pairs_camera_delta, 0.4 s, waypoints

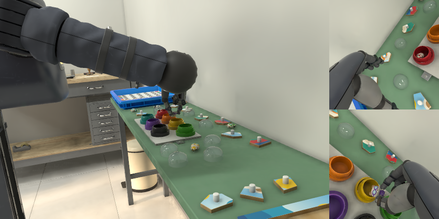R 37 7 974, 8 97 22, 91 -16 38, 6, tips 15 32 124, 16 61 125, 7 44 68, -10 41 61, -22 40 55. L -71 -113 1257, 8 97 22, -99 4 15, 96, tips 15 12 123, 21 -106 124, 4 -106 125, -13 -107 122, -28 -104 102. Base. Camera 301, -8 -97 -22

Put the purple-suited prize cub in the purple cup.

R: position x=-45 y=-4 z=+21 rotation rx=-10.6 ry=-15.8 rz=-9.8 grip=-6 thumb thumb_x=+0 thumb_y=+4 thumb_z=-1 index index_x=+1 index_y=-4 index_z=-1 middle middle_x=+0 middle_y=+0 middle_z=+0 ring ring_x=+0 ring_y=+0 ring_z=+0 little little_x=+0 little_y=+0 little_z=+0 | L: position x=+0 y=+0 z=+0 | base forward=+0 left=+0 turn_left=+0.0
